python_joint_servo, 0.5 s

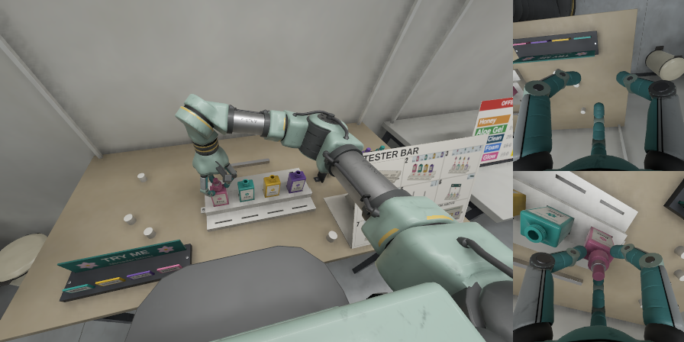R joints 81 8 -78 92 -143 126 133, 468 34 951, -1 -1 -100, 8 100 -1, 39, tips 0 -28 146, 24 14 147, -24 14 147. L joints 120 83 -94 114 -135 147 89, 335 461 1099, -1 0 -100, -42 91 0, 58, tips 0 37 147, 32 -18 146, -33 -18 147. Torso joints 367. Base. Head -12 48. Camera 103 -13 1400, 66 -14 -74, -21 -98 0
right.servo_j([1.418, 0.131, -1.362, 1.611, -2.495, 2.206, 2.320])
right.gripper.move(0.039)
right.move_thumb(0.000, -0.028, 0.146)
right.move_index(0.024, 0.014, 0.147)
right.move_middle(-0.024, 0.014, 0.147)
left.servo_j([2.098, 1.453, -1.637, 1.994, -2.352, 2.572, 1.559])
left.gripper.move(0.058)
left.move_thumb(0.000, 0.037, 0.147)
left.move_index(0.032, -0.018, 0.146)
left.move_middle(-0.033, -0.018, 0.147)
torso.move(0.367)
base.move(0.000, 0.000, 0.000)
head.move(-0.208, 0.830)

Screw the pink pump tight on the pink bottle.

right.servo_j([1.503, 0.147, -1.466, 1.613, -2.326, 2.049, 1.671])
left.move_thumb(0.000, 0.037, 0.146)
left.move_index(0.033, -0.017, 0.147)
left.move_middle(-0.033, -0.018, 0.146)
